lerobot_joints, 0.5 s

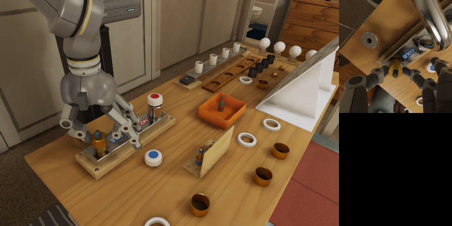R joints 75 71 66 90 -92 79 -64, 562 -346 87, 0 0 -100, 67 74 0, 30, tips 0 -28 175, 30 95 176, 0 25 178, -30 95 176. Torso joints 800. Base. Camera 955 -540 468, -53 61 -60, 73 68 4
{"j1.pos": 75.0, "j2.pos": 70.6, "j3.pos": 65.8, "j4.pos": 89.7, "j5.pos": -91.6, "j6.pos": 79.5, "j7.pos": -63.9, "grip.pos": 20, "thumb_x.pos": 0.0, "thumb_y.pos": -27.5, "thumb_z.pos": 174.8, "index_x.pos": 30.3, "index_y.pos": 94.8, "index_z.pos": 176.1, "middle_x.pos": 0.0, "middle_y.pos": 25.5, "middle_z.pos": 177.5, "ring_x.pos": -30.3, "ring_y.pos": 94.7, "ring_z.pos": 176.1, "t1.pos": 800.0, "forward.pos": 0.0, "left.pos": 0.0, "turn_left.pos": 0.0}

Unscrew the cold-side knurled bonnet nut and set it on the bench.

{"j1.pos": 75.6, "j2.pos": 68.6, "j3.pos": 67.4, "j4.pos": 89.7, "j5.pos": -90.4, "j6.pos": 81.8, "j7.pos": -61.5, "grip.pos": 10, "thumb_x.pos": 0.0, "thumb_y.pos": -3.0, "thumb_z.pos": 165.3, "index_x.pos": 30.3, "index_y.pos": 94.6, "index_z.pos": 176.1, "middle_x.pos": 0.0, "middle_y.pos": -12.5, "middle_z.pos": 159.6, "ring_x.pos": -30.3, "ring_y.pos": 94.6, "ring_z.pos": 176.2, "t1.pos": 800.8, "forward.pos": 0.0, "left.pos": 0.0, "turn_left.pos": 0.0}
